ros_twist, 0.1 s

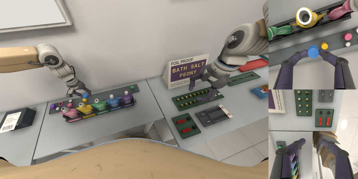R 308 -277 300, 0 0 -100, -96 -26 0, 41, tips 0 -29 146, 0 28 147. L 402 335 124, 0 0 -100, -4 100 0, 25, tips 0 21 146, 0 -21 146. Base. Head 0 55. Camera 89 1 644, 57 0 -82, 0 -100 0

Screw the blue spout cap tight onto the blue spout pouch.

right_twist: {linear: {x: 0.000, y: 0.000, z: 0.000}, angular: {x: 0.00, y: 0.00, z: 0.00}}
right_gripper: {position: 0.041}
right_thumb: {thumb_x: 0.000, thumb_y: 0.000, thumb_z: 0.000}
right_index: {index_x: 0.000, index_y: 0.000, index_z: 0.000}
left_twist: {linear: {x: -0.023, y: -0.199, z: 0.120}, angular: {x: 0.07, y: 0.03, z: 1.61}}
left_gripper: {position: 0.010}
left_thumb: {thumb_x: 0.000, thumb_y: 0.000, thumb_z: 0.000}
left_index: {index_x: 0.000, index_y: 0.000, index_z: 0.000}
cmd_vel: {linear: {x: 0.000, y: 0.000}, angular: {z: 0.00}}
head: {pan: 0.00, tilt: 0.00}
